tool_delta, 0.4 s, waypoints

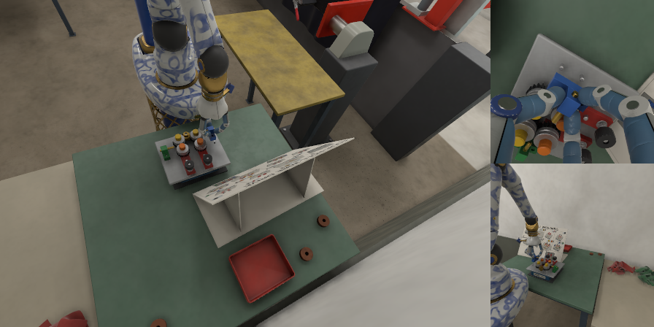R -38 606 490, -2 100 -1, 45 0 -89, 17, tips 0 -17 146, 13 8 146, -15 9 146. Base. Camera 725, 10 85 52, 99 -12 0

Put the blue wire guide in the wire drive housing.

R503499511500501501485t500507496i493495496m508494496 B500500500
